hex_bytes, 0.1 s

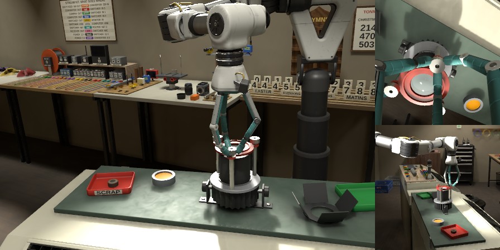R 88 326 776, 0 100 1, -96 0 28, 18, tips 0 -16 199, 14 8 199, -13 8 199. Base. Camera 1364, -2 32 95, 100 5 0

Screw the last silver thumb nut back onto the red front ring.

8038027F6802803888FA98007E680D8318198197D9818819800800800
